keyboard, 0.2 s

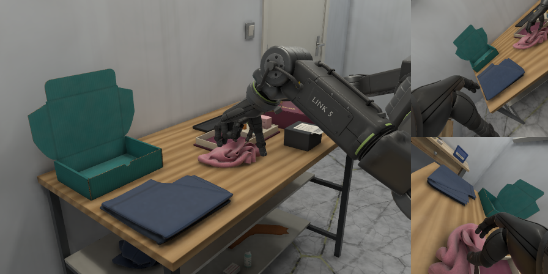R 118 486 1218, -16 98 -6, -93 -17 -31, 36, tips 13 15 104, 20 64 105, 6 64 105, -8 34 56, -18 32 50. L 67 289 682, 0 100 0, 79 0 -62, 81, tips 13 11 103, 20 -89 104, 5 -90 105, -9 -34 55, -18 -33 50. Base. Camera 1376, -1 36 93, 100 3 0

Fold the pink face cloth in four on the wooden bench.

R> a2 f9
